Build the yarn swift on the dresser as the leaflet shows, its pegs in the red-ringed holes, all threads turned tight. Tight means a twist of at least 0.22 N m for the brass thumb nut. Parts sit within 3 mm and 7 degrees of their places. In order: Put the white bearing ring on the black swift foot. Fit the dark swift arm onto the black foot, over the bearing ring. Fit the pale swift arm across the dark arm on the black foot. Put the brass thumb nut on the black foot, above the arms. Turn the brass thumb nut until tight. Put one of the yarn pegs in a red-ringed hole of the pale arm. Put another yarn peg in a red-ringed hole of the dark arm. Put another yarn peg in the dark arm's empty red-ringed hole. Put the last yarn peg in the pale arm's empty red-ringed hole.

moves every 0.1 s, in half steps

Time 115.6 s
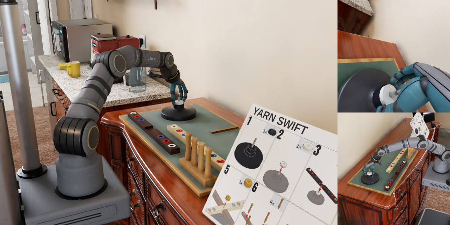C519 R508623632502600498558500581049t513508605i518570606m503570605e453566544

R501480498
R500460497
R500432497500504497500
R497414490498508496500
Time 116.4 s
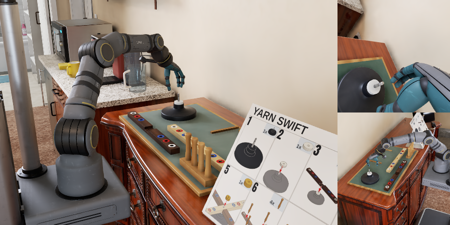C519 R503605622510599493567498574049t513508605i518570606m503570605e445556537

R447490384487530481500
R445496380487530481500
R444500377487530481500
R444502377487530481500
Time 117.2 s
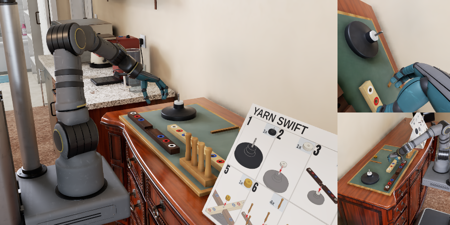C519 R486608584526593474587489548049t513508605i518570606m503570605e430541511

R477574443
R486584462e482502511
R493576480e473508527
R499558492e473510530
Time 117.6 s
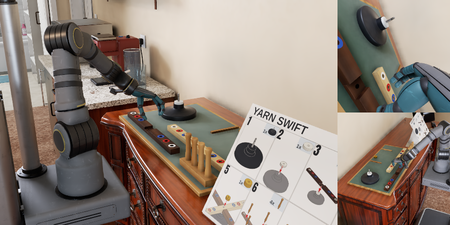C519 R483621578527592472588488547049t513508605i518570606m503570605e428541511

R501532496
hold
hold
hold
R503518500500502500500
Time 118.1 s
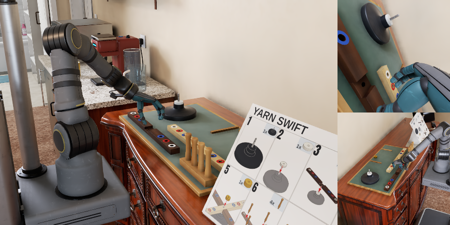C519 R483624578527592472588489547049t513508605i518570606m503570605e427541513

R503536500t500505500i500497500m500498500
R503550500t500501500i500499500m500499500
R503552500t500505500i500497500m501498500
R501546498499500502500t500499500i500501500m501500500
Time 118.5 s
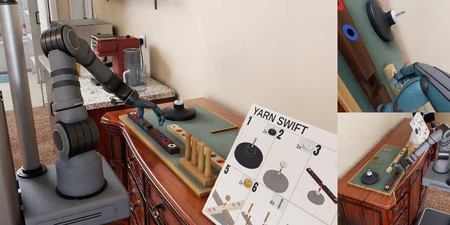C519 R483631578527592471588488546046t513511605i518569606m503569605e423544518

R501534498
R502520497i500501500
hold
R504502498
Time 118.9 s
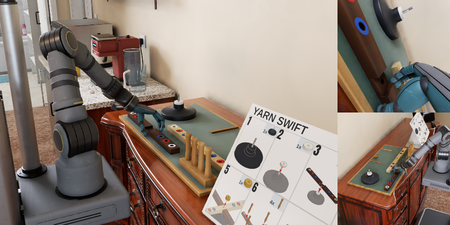C519 R483635578526592471588489546047t513510605i518569606m504569605e422546521

hold
hold
Rt500503500i500497500m500497500
Rt500505500i500495500m500495500
hold
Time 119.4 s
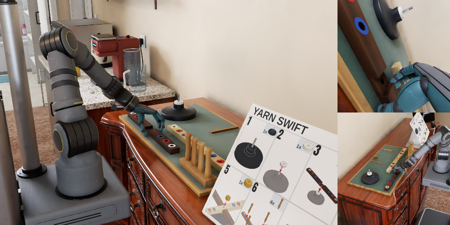C519 R483635578526592471588489546042t512512605i518566606m504566606e422546521

Ri500495500m499495500
Rt500505500i500494500m499495500
Ri500494500m500495500
Rt500505500i500494500m500494500
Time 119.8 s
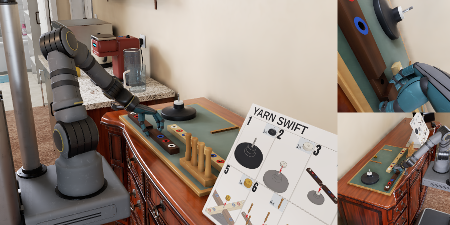C519 R484635578526592471588489546032t512516605i518560606m503561606e422546521

Rt500505500i500499500m500499500
Rt501508499i500494499m500498499
Rt502521494i499486496m500494497
Rt503532488i499478492m501489496
Rt504534486i499477491m501488495
R501496498502500501500t504534486i499475491m500486496
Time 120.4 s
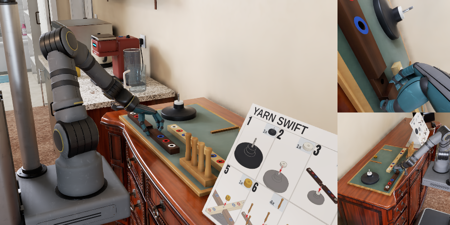C519 R483635578526592471588489546028t513519604i518559605m504560605e422546521

R501484498506500505500
R502468497512498511500m500487496
R504448498513494512500i500476491
R507432500511488513500
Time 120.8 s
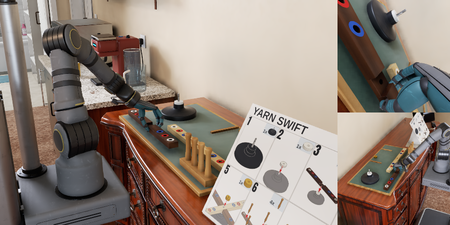C519 R483630578522595477588491547028t513518605i518558606m503559605e426543516

R518428523507478508500
R532432548502470504500
R549444576502462501500
R560452597500458500500
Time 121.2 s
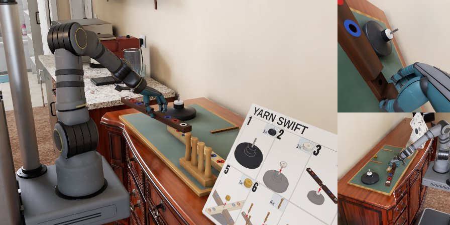C519 R487620585522596481580493559028t513518605i520558605m504559605e431540511

R568456607500456500500
R571458612501454498500
R571458612503454500500
R573458611503454500500
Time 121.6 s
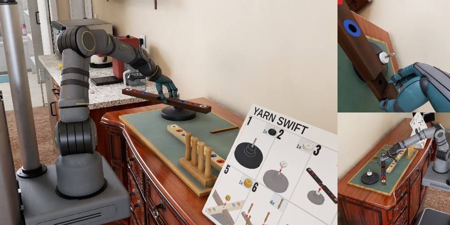C519 R500612606527596488560493580028t513518605i520558605m504559605e434545523

R573456611502454501500
R571460609502456501500
R562470595502460501500
R549486576502466501500
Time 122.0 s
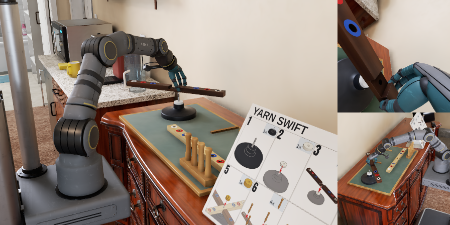C519 R511606624529596495539493592028t513518605i520558605m504559605e448553533

R532506548503478500500
R518520526
R509520512502496501500
R503512502t505535485
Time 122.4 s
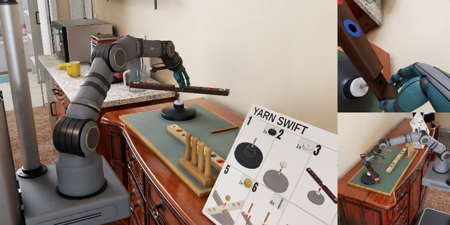C519 R515609629529596497532493595028t513518605i520558605m504559605e454559537

hold
R500500497502500501500
hold
hold
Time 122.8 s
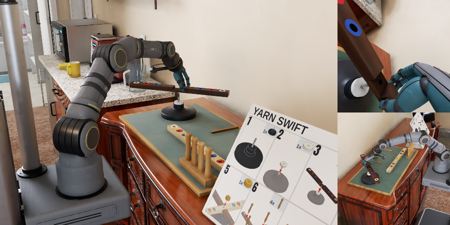C519 R515609629529596498532493595028t513518605i520558605m504559605e454559537

R503500500502500497500
R504504501505500494500
R504506501
R503506500502500497500
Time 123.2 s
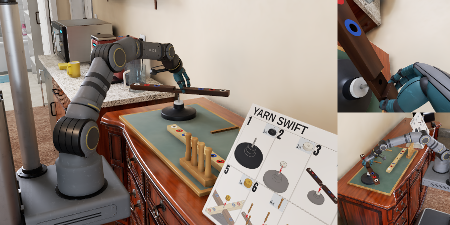C519 R515610629532595500531490594028t513518605i520558605m504559605e454559537

R501506498
R501508498
R501508498
R501506498
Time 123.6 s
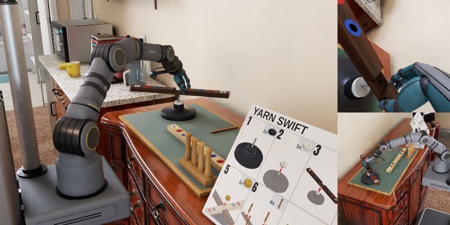C519 R515612629532595500531490594028t513518605i520558605m504559605e454559538

R501504498
hold
hold
hold
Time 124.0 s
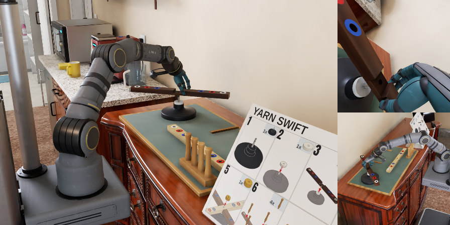C519 R515612630532595500531490594028t513518605i520558605m504559605e454559538

R501506498
R501514498
R501526498
R500532497
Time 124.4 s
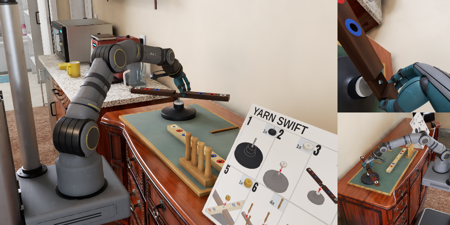C519 R515615630532595500531490594028t513518604i520558605m504559605e454560538

R500532497
R500530497
R501518498
hold
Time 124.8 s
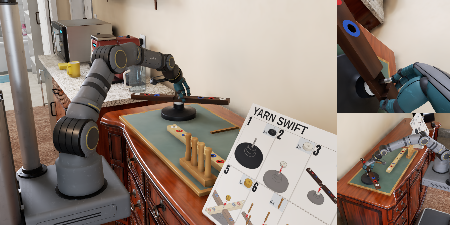C519 R515620630532595500531490594028t513518604i521558605m504559605e454560539

R502500497500500500500
hold
Rt506535485i496476490
Rt504527491i497481494m500491497
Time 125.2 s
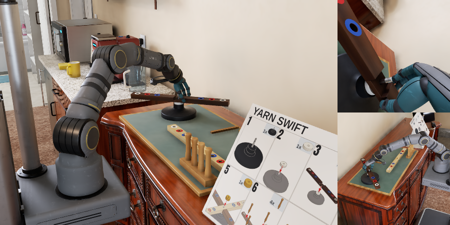C519 R515620629532595499531490595028t513518604i517558605m503559605e454560539

R501498498t501510498i500493498m500497499
Rt499500500i503500500m500501500
Rt499499500i502501500m500502500
Rt500499500i501502500m500502500
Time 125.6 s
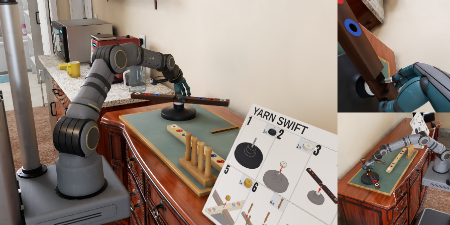C519 R515620630532595499531490594032t513515605i520560606m503561606e454560539

Rt500499500i501502500m500503500
Rt500495500i500505500m500505500
Rt500491499i499509500m500509500
Rt500494500i498508500m500507500
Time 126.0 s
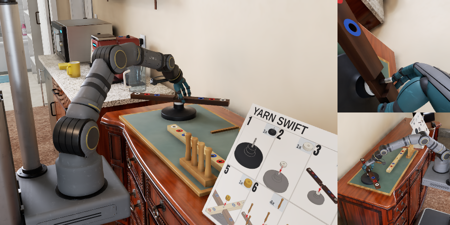C519 R515620629532595499531490594044t513510604i520566606m503567606e454560539

Rt500497500i498505500m500504500
hold
Rt500501500
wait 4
R501496498
R497482498
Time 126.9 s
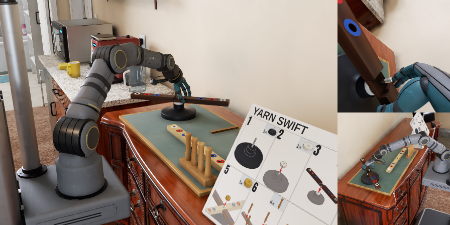C519 R515620630532595499531490594048t513509604i518569606m503569606e454560539

R491462498
R491438498
R494426498
R500430497
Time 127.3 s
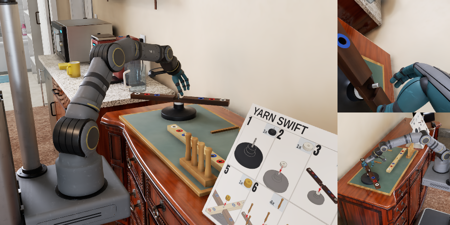C519 R514610630532595500531490594048t513509604i518569606m503569606e453559538

R502444497
R502466497
hold
hold
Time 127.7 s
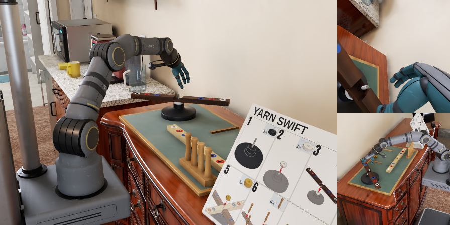C519 R514604629532595499531490594048t513509604i518569606m503569606e453558537

hold
hold
B500507500
B500518500
B501532500
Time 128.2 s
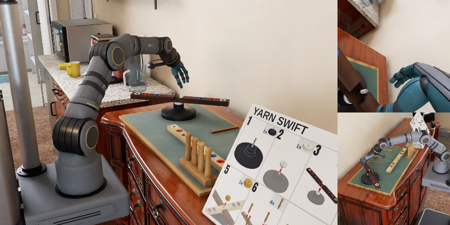C519 R512604633532595500531490594048t513509604i518569606m503569606e452558539

B501544500
B502555500
B502563500
B502567501
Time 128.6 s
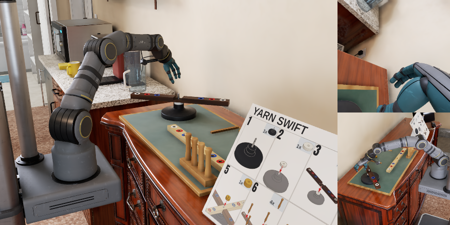C519 R505604651532595500531490594048t513509604i518569606m503569606e444558558

B501568501
B501567500
B502563500
B502556500
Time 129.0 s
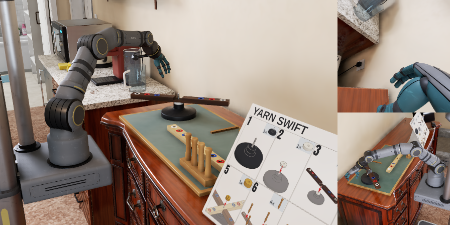C519 R493605679532595499531490595048t513509604i518569606m503569606e434558583

B501547500
B501535500
B501522500
hold
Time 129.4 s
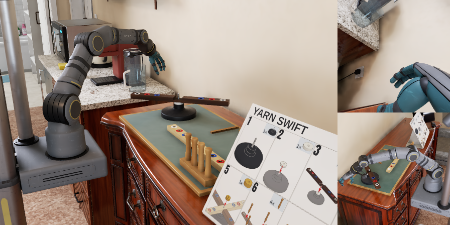C519 R488605690532595499531490595048t513509604i518569606m503569606e428558597

hold
hold
hold
hold
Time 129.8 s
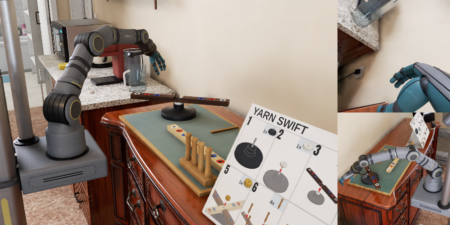C519 R488604690532595500531490595048t513509604i518569606m503569606e428558597

hold
hold
R501490498
R501482498
R501476498
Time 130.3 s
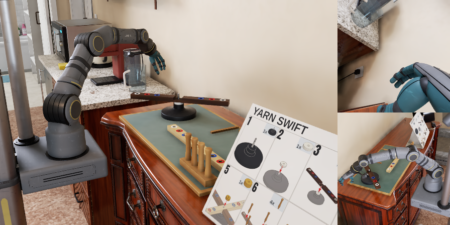C519 R488603690532595499531490595048t513509604i518569606m503569606e428558597

R501478498
hold
hold
R502496497
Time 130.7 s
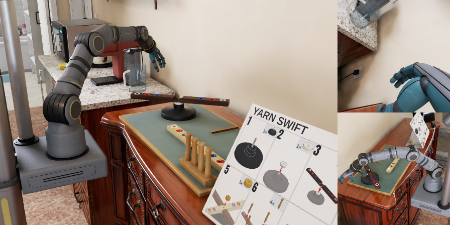C519 R488601690532595499531490595048t513509604i518569606m503569606e428558597

hold
hold
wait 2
R515500486
R544506458497504500500
